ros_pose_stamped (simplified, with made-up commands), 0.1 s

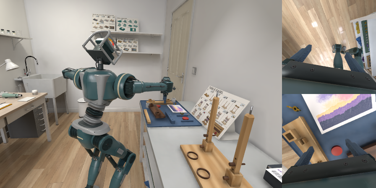R 578 -301 69, 0 1 -100, -90 -44 -1, 104. L 329 332 135, 0 0 -100, 0 -100 0, 110. Base. Camera -707 -767 514, 83 48 -28, 51 -86 3
right_pose: {position: {x: 0.5779, y: -0.3012, z: 0.0693}, orientation: {x: -0.848, y: 0.530, z: 0.000, w: 0.004}}
right_gripper: {position: 0.1042}
left_pose: {position: {x: 0.3293, y: 0.3319, z: 0.1347}, orientation: {x: 1.000, y: 0.000, z: 0.001, w: 0.000}}
left_gripper: {position: 0.1100}
base: {forward: 0.0000, left: 0.0000, turn_left: 0.000}

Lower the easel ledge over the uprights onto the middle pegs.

right_pose: {position: {x: 0.5781, y: -0.3014, z: 0.0690}, orientation: {x: -0.848, y: 0.530, z: -0.001, w: 0.004}}
left_pose: {position: {x: 0.3296, y: 0.3317, z: 0.1346}, orientation: {x: 1.000, y: 0.000, z: 0.000, w: 0.000}}
base: {forward: -0.0063, left: -0.0059, turn_left: 0.098}
